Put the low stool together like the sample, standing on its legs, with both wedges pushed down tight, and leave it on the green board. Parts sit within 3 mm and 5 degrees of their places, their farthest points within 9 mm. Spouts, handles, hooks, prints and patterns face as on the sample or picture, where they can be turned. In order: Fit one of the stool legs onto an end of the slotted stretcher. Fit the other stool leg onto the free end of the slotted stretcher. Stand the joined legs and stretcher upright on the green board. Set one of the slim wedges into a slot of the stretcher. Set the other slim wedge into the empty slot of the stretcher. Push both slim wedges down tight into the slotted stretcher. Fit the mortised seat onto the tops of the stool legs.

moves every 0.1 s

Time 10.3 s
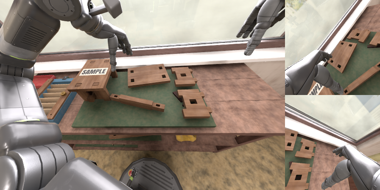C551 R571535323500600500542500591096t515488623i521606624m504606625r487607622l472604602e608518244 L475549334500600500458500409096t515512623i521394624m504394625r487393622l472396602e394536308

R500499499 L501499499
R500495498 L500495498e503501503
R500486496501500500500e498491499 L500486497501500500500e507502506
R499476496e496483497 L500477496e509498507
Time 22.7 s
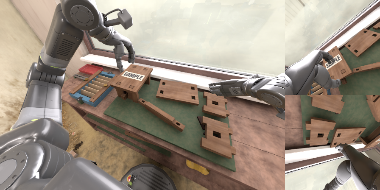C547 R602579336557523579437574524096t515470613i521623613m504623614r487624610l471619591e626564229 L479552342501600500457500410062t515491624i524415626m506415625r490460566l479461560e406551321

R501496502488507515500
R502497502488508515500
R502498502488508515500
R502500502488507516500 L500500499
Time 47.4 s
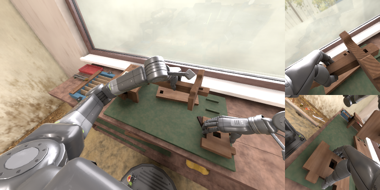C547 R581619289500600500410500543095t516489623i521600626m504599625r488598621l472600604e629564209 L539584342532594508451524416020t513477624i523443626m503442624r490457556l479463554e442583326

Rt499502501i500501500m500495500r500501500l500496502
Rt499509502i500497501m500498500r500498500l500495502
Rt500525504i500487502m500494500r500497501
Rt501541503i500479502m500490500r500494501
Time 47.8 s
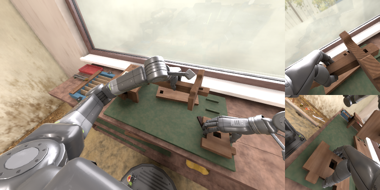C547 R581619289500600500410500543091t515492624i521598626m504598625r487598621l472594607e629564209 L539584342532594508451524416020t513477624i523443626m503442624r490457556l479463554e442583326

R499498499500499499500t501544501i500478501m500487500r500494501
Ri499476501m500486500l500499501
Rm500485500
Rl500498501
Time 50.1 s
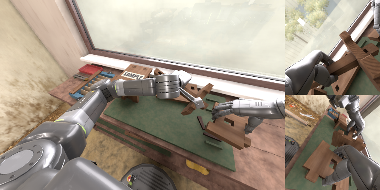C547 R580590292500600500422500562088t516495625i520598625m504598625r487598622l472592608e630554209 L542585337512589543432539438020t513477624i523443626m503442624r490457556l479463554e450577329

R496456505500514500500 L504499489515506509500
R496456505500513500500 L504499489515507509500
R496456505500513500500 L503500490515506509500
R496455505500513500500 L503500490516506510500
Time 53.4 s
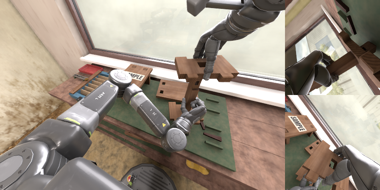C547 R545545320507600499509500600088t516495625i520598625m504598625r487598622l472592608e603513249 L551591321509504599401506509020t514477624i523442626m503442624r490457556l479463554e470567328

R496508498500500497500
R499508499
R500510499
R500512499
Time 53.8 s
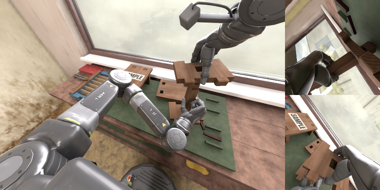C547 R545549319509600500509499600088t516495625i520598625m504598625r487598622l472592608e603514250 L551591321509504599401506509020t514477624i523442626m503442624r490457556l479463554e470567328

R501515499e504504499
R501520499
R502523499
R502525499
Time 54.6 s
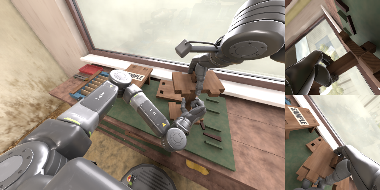C547 R546562320509600500509499600088t516495625i520598625m504598625r487598622l472592608e606520251 L551591321509504599401506509020t514477624i523442626m503442624r490457556l479463554e470567328

R501512498
hold
hold
R500507499499500501500
R500509499498500501500
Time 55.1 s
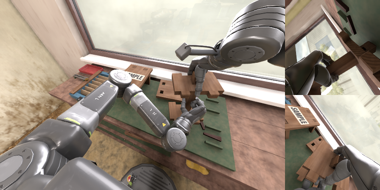C547 R546563320509600500509499600088t516495625i520598625m504598625r487598622l472592608e606521251 L551591321509504599401506509020t514477624i523442626m503442624r490457556l479463554e470567328

R501510499
R501512499
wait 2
R501510498t500531502i500482501m500489500r500496501
R501507498t500510502i500494501m500496500r500498500
R500504499t500499500i500501500m500501500r500501500
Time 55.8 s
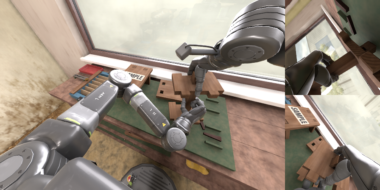C547 R546563320508600500509499600089t516494625i520598625m503598625r487598622l472592608e606521252 L551591321509504599401506509020t514477624i523442626m503442624r490457556l479463554e470567329

R500502499t500499500m500501500r500501500l500501499
R500501499t500499500i500502500m500502500r500502500l500502499
R500500499m500502500r500503500l500503499
Rt500497499i500503500m500507500r500506500l500504498
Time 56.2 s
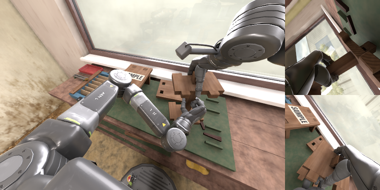C547 R546563320508600499509501600096t516490624i520601625m503601625r487600622l472595607e606521251 L551591321509504599401506509020t514477624i523442626m503442624r490457556l479463554e470567328

Rt499490495i500512496m500511498r500512497l500511494
R499499499t499488493i500510496
Rt499494496l500510494
Rt499500500i501501499m501502499
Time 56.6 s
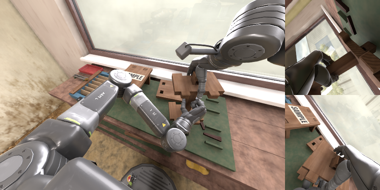C547 R546563320508600499509501600096t516480618i521611621m503611623r487612619l473602603e606521251 L551591321510504599401505509020t514477624i523442626m503442624r490457556l479463554e470567328

R499495499t500502502
R498489499r501500500l499503498
R498475499e495488497 L499498499
R497460500e491479495 L498496499499500500500
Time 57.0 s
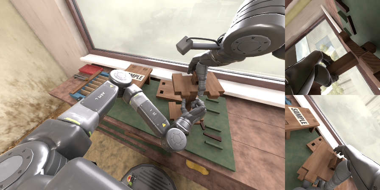C547 R546559319508600499509501600096t515482620i521611621m504612623r488612619l473603603e605519251 L551591321510504599401505509020t514477624i523442626m503442624r490457556l479463554e470567328

R499453498500499501500e493482494 L495493500496500499500
R505458496499496501500e499489492 L491490500491500496500
R515474493498492501500e510500488 L488490501486500494500
R523490490498489502500e520510483 L486491502482499493500
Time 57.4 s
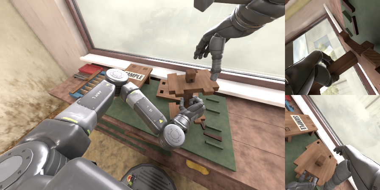C547 R548542318507600498503502600096t515482620i521611621m504612623r488612619l473603603e605513247 L548589321510516598401511509020t517478625i523442626m503444623r490457556l479463554e465566329

R528504488498487503500e526520481 L484494502481499493500
R530509488498486503500e526523480 L484495502481499492500
R529511489498486503500 L484494503481499492500
R526514490498486503500 L484494502481499492500
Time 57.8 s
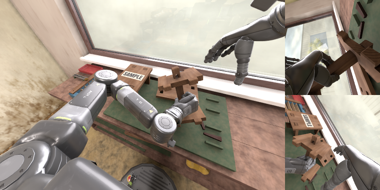C547 R560545314503600496484505599096t515482620i521611621m504612623r488612619l473603603e615522239 L542588322512541591403523503020t518478625i523442626m503444623r490457556l479463554e453568331

R523517491498486503500 L485496502482497493500
R518517493498486502500 L489497502483494494500
R514517496498486502500 L493498501483491496500
R511516498497486503500 L495498501483488496500e505504500
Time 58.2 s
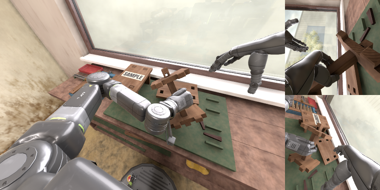C547 R568553311501600494464506593096t515482620i521611621m504612623r488612619l473603603e621531234 L537588323510561578405530488020t518478625i523442626m503444623r490457556l479463554e447570331

R510516498497486503500 L495499501484488496500e508503499
R510516498498486503500 L495499501484488496500e506503499
R509516498498486502500 L495499501484488497500
R509516498498486502500 L495498501484487497500
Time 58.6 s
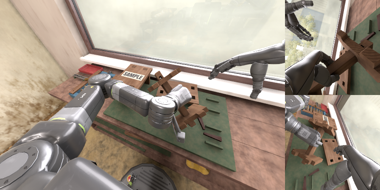C547 R572560311498599490446508584096t515482620i521611621m504612623r488612619l473603603e623538233 L535590323502578563411530466020t518478625i523442626m503444623r490457556l479463554e449571330

R509517498498486502500 L494499501484487496500
R509516499498486503500 L494500501484488496500
R509515499498486503500 L494502501485487496500
R509516499497486503500 L492506501486486495500
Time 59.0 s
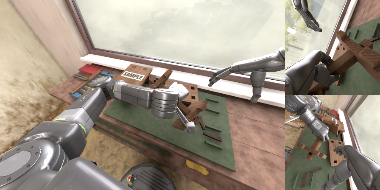C547 R577567310497599487430507571096t515482620i521611621m504612623r488612619l473603603e623544234 L533591323496590544421524444020t517478625i523442626m503444624r490457556l479463554e451575329

R509516498497487502500 L492508500487485495500
R508516498498486502500e498508506 L491510500487485495500
R508515498498486503500e498507506 L491511499488484495500
R509516498498486503500 L490512500488484495500e495511497
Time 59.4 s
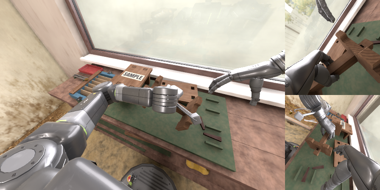C547 R580574310496598482417507556096t515482620i521611621m504612623r488612619l473603603e623547236 L530597323496597526437517425020t517478625i523442626m503444624r490457556l479463554e450581327

R508517499498486502500 L490512500487484495500e492502500
R505517501498486502500 L490510501488484495500e488492503
R499522503497486502500 L490511499488485495500e487491504
R493526505497486503500 L490512500488485495500e487493503
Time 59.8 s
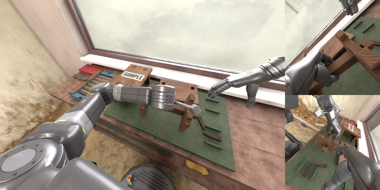C547 R583582310496598478408505538096t515482620i521611621m504612623r488612619l473603603e621551241 L526603323500600508456507410020t517478625i523442626m503443624r490457556l479463554e446580328

R488530507498486502500 L492513500490488496500e488499501
R485531509498486502500 L494515500493491497500e490505498
R485531509498487502500 L496515499496495498500e493508497
R486530509498487503500 L498513499e495508497
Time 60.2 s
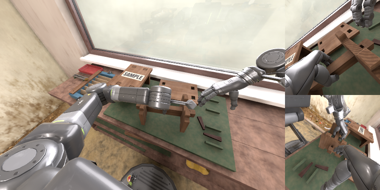C547 R578594313497597474402502519096t515482620i521611621m504612623r488612619l473603603e615557249 L524610322504600497469498405020t516477625i523442626m503443624r490457556l479463554e442582327

R488526507499489502500 L500509499e497505498
R491518504499492501500 L500504499e499502499
R495510501500496501500 L499501499e499501500
R498504500 Le499501500
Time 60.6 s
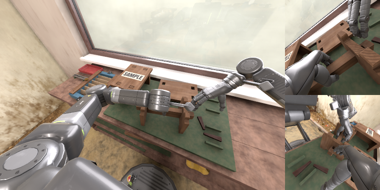C547 R574603316498596472400500507096t515482620i521611621m504612623r488612619l473603603e611562255 L524613322505600497469498405020t516477625i523442626m503443624r490457556l479463554e442583326

R499500500500500500500
hold
hold
Rl499505497
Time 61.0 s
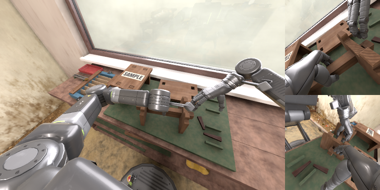C547 R574603316498596472400500507096t515482620i521611621m504612623r488612619l473603603e610562256 L524613322504600497469498405020t516477625i523442626m503443624r490457556l479463554e442583326

Rt500501500i499499501m500493501r500498500
Rt500502501i497497501m500467497r499477502l499500500
Rt500504502i495495502m500443478r500445490l502464505
Rt500505502i495495502m502444456r502434459l506437487
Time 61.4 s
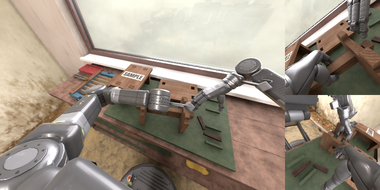C547 R574603316498596472400500507094t515484621i518609622m503576618r487584620l473596606e610562256 L524613322504600497469498405020t516477625i523442626m503443624r490457556l479463554e442583326

Rr503455450l506443461
Rl504473456
Rm500498493l501495472
Rm500499494
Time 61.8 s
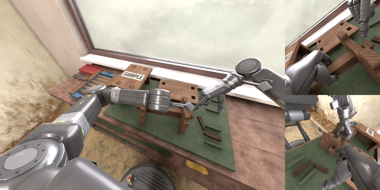C547 R574603316498596472400500507072t516488623i515605624m506544579r490540570l479539564e610562256 L524613322504600497469498405020t516477625i523442626m503443624r490457556l479463554e442583326

Rr500501496l500500496
Rt500504501i500495501 L500502499t503463486i497520491m501513493
R501499498t500513502i500488502m500500499 Lt501483496i499509497m501506497
R504499497t500516500i500484498r500500499 L499501499t501500500i501500500m501500500
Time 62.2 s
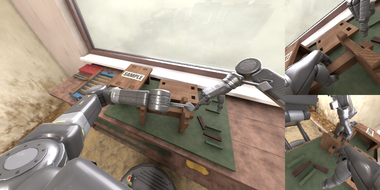C547 R574603316498596472400500507064t516493624i515599625m506543574r490540567l478539560e610562256 L524613322505600497469498405020t515478624i520442626m502443624r490457556l479463554e442583326

R508500495t499515494i499486494 Lt501501500i501499500m501499500
R512501494t499513487i500488487 L500500499t500501500i501499500m500499500
R515501492t500511484i501489485 L500499499t500501500i500498500m499498500
R516501491t501510488i501490489 L500496499t500503500i501496500m499496500
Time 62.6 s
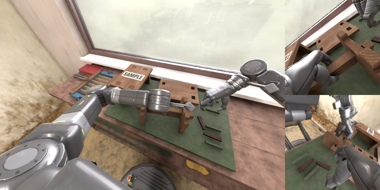C547 R579604314498596472400500507034t515512612i516580612m506543574r490540566l478539560e612562253 L524613322504600496469498405025t516480625i522440626m503441624r490457556l479463554e442583326

R517501491t500503496i500501500 L499488499t500506499i500486499m501487500r500502503l500500501
R517501491t501509497i501495500m500500498r500500498l501500499 L499479499t499508499i501483499m502483501r500503504l500499504e504485506
R516502491t501504499i501498498m500501500r500500499l501500500 L499467499t499507500i501485500m503484501r500502506e504466511
R515503492i500499497m500500501 L499457500t499502500e502450514
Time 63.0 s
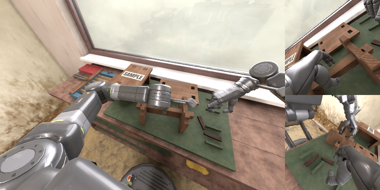C547 R586605310498596472400500507022t516521606i517574609m506544573r490540565l479539559e615563249 L524606322504600497469498405049t516488624i523423625m504424625r490460560l478462557e443577328

R510504494i500499499m500500501r500500501 L493454504500502500500e492444511
R503506497t500504499i501491498m500500499r500500499l500500499 L484459510500503500500t500498500m501498500r500500502l501499501e478449505
R494506501t501511497i503484494m500500497r500500497l500500497 L472467517500505500500r500500502e460463498
R487506505t500499500i500501500m500500501r500500501l500500501 L463475523500507500500r500500502l500499501e448480491
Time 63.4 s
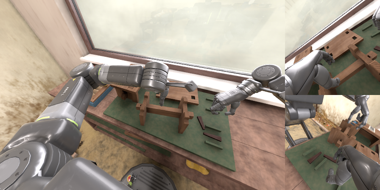C547 R588608309498596472400500507014t517525605i518566605m506544573r490540565l479539558e615564248 L518589326504600497465499406052t515487624i523420626m506420625r490460564l479461559e434557331

R484507507m500500501r500500502l500500501 L458481527500509500500r500500502
R483507507t499494502r500500502 L457482528501509500500
R483507507 L457483527501509501500
R484506506 L458483527501509501500
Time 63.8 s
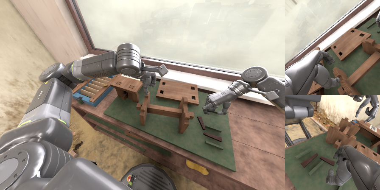C547 R582611312498596472400500507021t517522606i517572607m506544574r490540566l479539559e613566251 L502582337504600497454499411052t515487624i523420626m506420625r490460566l478461559e412555324

R484507506 L457483527500509500500
R485508506 L457483527500508500500
R487511505 L459483526501508500500
R491515504 L462483525501508501500
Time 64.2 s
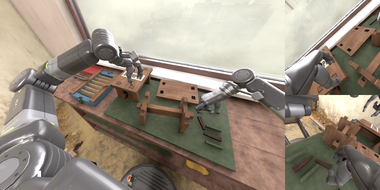C547 R576615315498596472400500507022t516522607i517572607m506544574r490540566l479539559e610568255 L484576349503600497443499418052t515487624i523420626m506420625r490460566l478461559e396554314

R495515502e496504504 L469486520501507501500
R498512500 L479490513501505500500
R500507499 L489494506
L496497501
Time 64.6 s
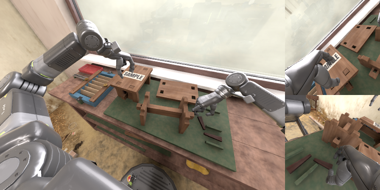C547 R575620316498596472400500507022t516522607i517572607m506544574r490540566l479539559e609569255 L474571355503600498437500422052t515487624i523420626m506420625r490460566l478461559e391553309

L500499499500500501500
hold
hold
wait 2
R502499498 L502498498
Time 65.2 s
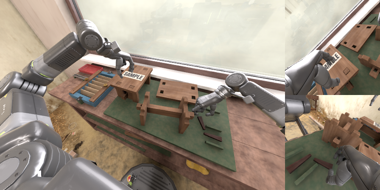C547 R574620316498596472400500507022t516522607i517572607m506544574r490540566l479539559e609570255 L474572355502600498437499422052t515487624i523420626m506420625r490460566l478461559e391553309

hold
L502498498
hold
hold
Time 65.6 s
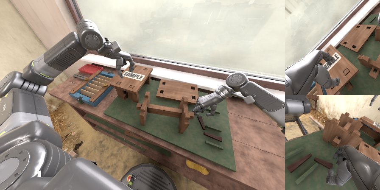C547 R575620316498596472400500507022t516522607i517572607m506544574r490540566l479539559e609570255 L475571355502600498437499422052t515487624i523420626m506420625r490460566l478461559e391553309

R500505499500499500500t500501500i500499500
R499511498t501505500i501495501
R499516498
R500516499i500495500
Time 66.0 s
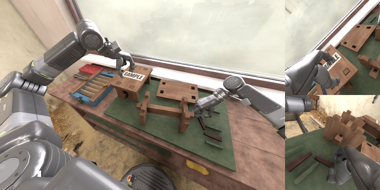C547 R575625316498596472400500506015t517526607i518568608m506544574r490540566l479539559e609572255 L475571355502600498437499422052t515487624i523420626m506420625r490460566l478461559e391553309

R500513499i500495500
R500509499t500501500i500495500
R500504499t500502500i501495500
Rt500503500i501495500
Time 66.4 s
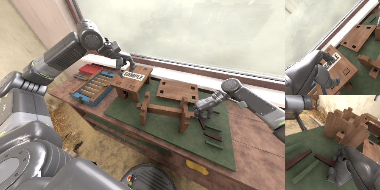C547 R575628316498596472400500506011t518527606i518562608m506544574r490540566l479539559e608574256 L475571355502600498437499422052t515487624i523420626m506420625r490460566l478461559e391553310

Rt500504500i501495500
Rt499504500i500495500
Rt500506497i501493496m500500499r500500499l500500499
Rt501514493i503487491m500500497r500500497l500500497
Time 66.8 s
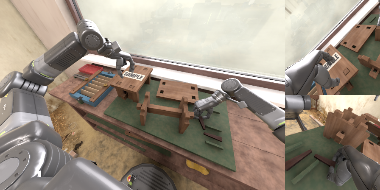C547 R575628316498596472400500506008t518530606i518561608m506544573r490540566l479539559e608574256 L475571355502600498437499422052t515487624i523420626m506420625r490460566l478461559e392553310

Rt502521489i504481487
Rt501519490m500500497r500500497l501501497
Rt502520489i501479486m500500497r500500497l501501498
Rm500500497r500500497l501501498
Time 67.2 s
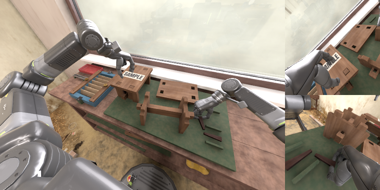C547 R575628316498596472400500506007t518531607i518561608m506544569r490540562l479540555e608574256 L475571355502600498437499422052t515487624i523420626m506420625r490460566l478461559e392553310

R501500498t502521488m500500497r500500497l500500498
R501497498
R502489498m500500497r500501497l500500498
R503477498501500500500t500519489i504479487m500500497l500501498
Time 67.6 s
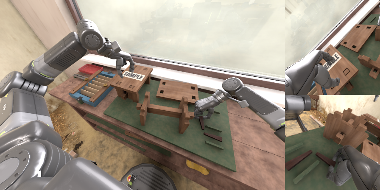C547 R575625315498596472400500506007t519531607i518561608m506544566r490541558l479540553e608573255 L475571355502600498437499422052t515487624i523420626m506420625r490460566l478461559e391553309

R501465498504500499500t500515491i504483490m500500497r500501497l500501498
R497457498507500499500t499510494i502487493m500500497l500501498e513479491
R490451500511501498500t499509495i502488494m500501498r499501498e514476489
R482448501515501498500e514476488
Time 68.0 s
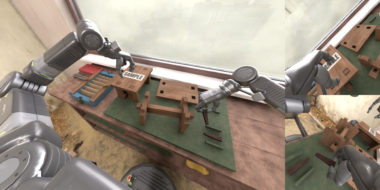C547 R572608316501599484400502507007t519531607i518561609m506544562r490541556l478542551e613565252 L475571355502600498437499422052t515487624i523420626m506420625r490460566l478461559e391553309

R477447501517501497500r499502500
R476446501518502497500
R474448503518502497500
R469455503518502498500
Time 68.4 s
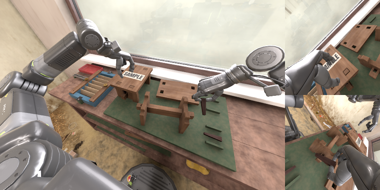C547 R562587318505599509401504510007t519531607i518561609m506545562r490543556l478542550e617556248 L475571355502600498437499422052t515487624i523420626m506420625r490460566l478461559e391553310

R462466505518501498500e498483503
R454479507518501497500
R448490509518501497500
R446497509518502497500t500510494i503487492
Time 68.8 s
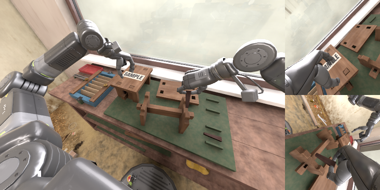C547 R543580323510594533401506513007t519531607i518561609m506545562r490543556l478542550e615551252 L475572355502600498437499422052t515487624i523420626m506420625r490460566l478461559e392553310

R445500509518502497500t499512493i503485491
R444501509519501497500t500515492i504483489
R444501510519501498500t501517491i504481488e474494526
R445500510518501498500t501519489i505480486
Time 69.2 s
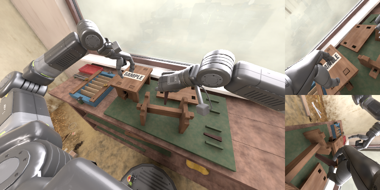C547 R520580329515582556402506517007t518531607i518561609m506545562r490543556l478542550e606550261 L475572355502600498437499422052t515487624i523420626m506420625r490460566l478461559e392553310

R445500510518501497500t501521488i505478485
R445501510519502497500
R449502509518502497500
R457505508515501498500
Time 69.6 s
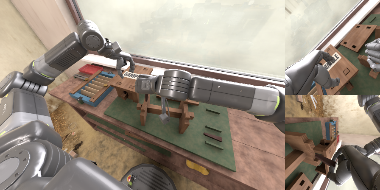C547 R499580334519565573402506520007t518531607i518561609m506545562r490543556l478542550e591550273 L475572355502600498437499422052t515487624i523420626m506420625r490460566l478461559e392553310

R471511506511501498500
R488519502507501499500
R499520499t501519489i504479486
R504517498t501515492i504483489r500501499
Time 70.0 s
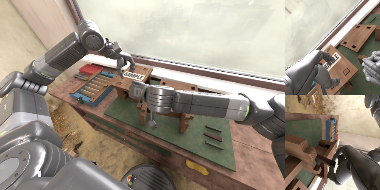C547 R494587335521559578403506522007t518531607i518561609m506545562r490543556l478542550e584557277 L475572355502600498437499422052t515487624i523420626m506420625r490460566l478461559e392553310

R503510498t500510494i502487492m500501499l500501499
R502504498t500509495i503488493l500501500
hold
Rm500500501
